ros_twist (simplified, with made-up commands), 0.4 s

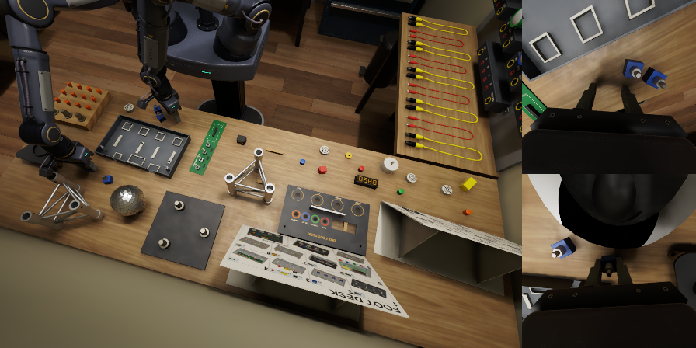R 620 -253 25, 0 0 -100, 15 -99 0, 25. L 324 -50 24, 0 0 -100, -53 -85 0, 47. Base. Camera 839 422 858, -39 -7 -92, -25 97 3

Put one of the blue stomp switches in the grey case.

right_twist: {linear: {x: -0.088, y: -0.123, z: 0.104}, angular: {x: 0.00, y: 0.00, z: -0.14}}
right_gripper: {position: 0.000}
left_twist: {linear: {x: -0.013, y: -0.072, z: 0.087}, angular: {x: 0.00, y: 0.00, z: 1.06}}
left_gripper: {position: 0.047}
cmd_vel: {linear: {x: 0.000, y: 0.000}, angular: {z: 0.000}}
